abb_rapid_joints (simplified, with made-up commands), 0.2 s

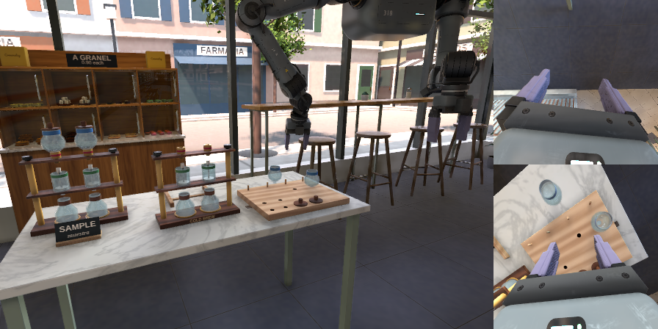R joints -10 78 -75 118 -30 -33 116, -44 -361 944, -34 6 -94, 18 98 0, 67. L joints 9 -7 -39 89 -2 -101 41, 389 -50 1033, 0 0 -100, 0 100 0, 94. Torso joints 688. Base. Camera 1110 -818 1181, -95 20 -25, 21 98 -2
T_ROB_R: MoveAbsJ [-10.1,78.3,-74.9,117.8,-30.0,-32.8,115.6], v10, fine, tool0;
T_ROB_R: g_MoveTo 67.2;
T_ROB_L: MoveAbsJ [8.6,-7.5,-39.2,89.4,-1.6,-100.7,41.4], v10, fine, tool0;
T_ROB_L: g_MoveTo 94.0;
Set_torso [688.4];
Set_base [0.0,0.0,0.0];

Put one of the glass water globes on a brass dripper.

T_ROB_R: MoveAbsJ [-10.1,70.2,-74.7,115.2,-33.8,-35.9,120.8], v300, fine, tool0;
T_ROB_L: MoveAbsJ [8.5,-7.4,-39.2,89.4,-1.6,-100.7,41.4], v10, fine, tool0;
Set_base [0.1,0.0,0.0];
